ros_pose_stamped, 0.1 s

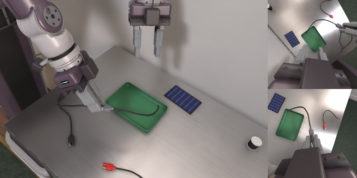R 479 -60 990, 46 11 -88, 48 -87 14, 16. L 499 115 1057, 23 -23 -95, -73 -69 -1, 42. Camera 723 -283 1427, -35 55 -76, 79 60 7
right_pose: {position: {x: 0.4789, y: -0.0600, z: 0.9903}, orientation: {x: 0.935, y: 0.257, z: 0.245, w: 0.008}}
right_gripper: {position: 0.0158}
left_pose: {position: {x: 0.4989, y: 0.1149, z: 1.0570}, orientation: {x: 0.906, y: -0.392, z: 0.151, w: 0.060}}
left_gripper: {position: 0.0418}

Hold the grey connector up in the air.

right_pose: {position: {x: 0.4790, y: -0.0613, z: 0.9933}, orientation: {x: 0.911, y: 0.329, z: 0.248, w: 0.005}}
right_gripper: {position: 0.0003}
left_pose: {position: {x: 0.4949, y: 0.0969, z: 1.0569}, orientation: {x: 0.871, y: -0.454, z: 0.173, w: 0.069}}
